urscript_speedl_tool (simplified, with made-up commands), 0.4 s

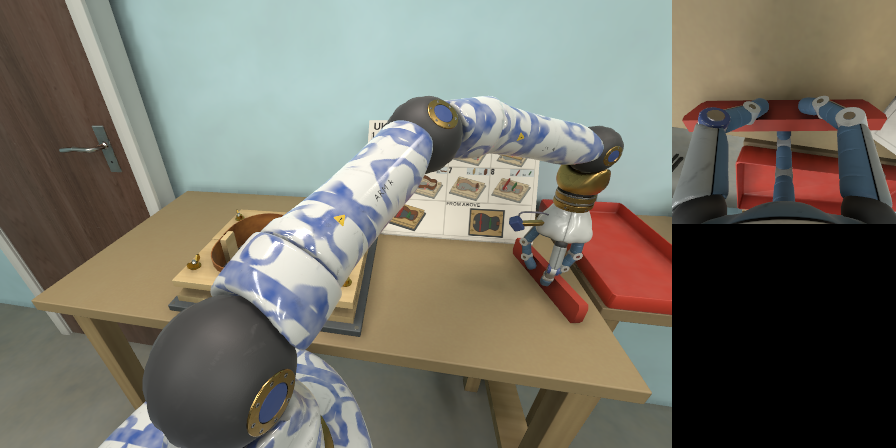R 409 428 504, 0 100 0, 50 0 87, 31, tips 0 -29 147, 25 13 146, -12 7 148. Base. Camera 463, -2 51 86, 100 4 0

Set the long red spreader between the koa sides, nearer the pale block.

speedl(in_tool([0.003, -0.001, -0.008, 0.00, 0.00, 0.00]), a=5)
rq_move(226)
set_thumb([0.000, 0.000, 0.000])
set_index([0.000, 0.000, 0.000])
set_middle([-0.003, 0.001, 0.001])
set_base([0.000, 0.000, 0.000])
